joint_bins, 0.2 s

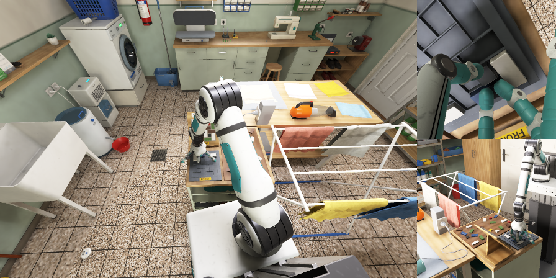R joints -12 45 107 0 27 24, 550 102 37, 0 0 -100, 98 -21 0, 20, tips 0 -19 145, 104 -34 137, 10 14 145, -10 14 145, -102 -33 138. Torso joints 805. Base. Camera 17 170 885, 61 -15 -78, -24 -97 0

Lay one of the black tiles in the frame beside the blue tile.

129 122 131 128 130 124 58 128 128 128 127 128 128 128 129 128 127 130 128 124 127 125 128 128 128 128
